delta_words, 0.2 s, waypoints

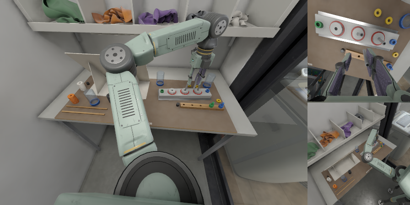R 218 341 454, 1 100 0, 97 -1 22, 38. Base. Head 5 49. Camera 1305, 0 75 66, 100 0 0

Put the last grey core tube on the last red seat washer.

R left 43 down 8 away 6 tipnear 1 cw 5 B500500500
